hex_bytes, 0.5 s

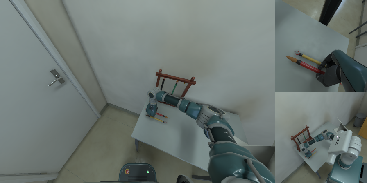R 143 689 364, 32 90 30, -41 42 -81, 2, tips 15 34 124, 16 58 125, 7 44 68, -10 41 60, -22 40 54. Base. Camera 744, 0 76 65, 100 0 0

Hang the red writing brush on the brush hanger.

7F678B73FB78751AE1FFF800800800800800800800800800800800800800800800800800800
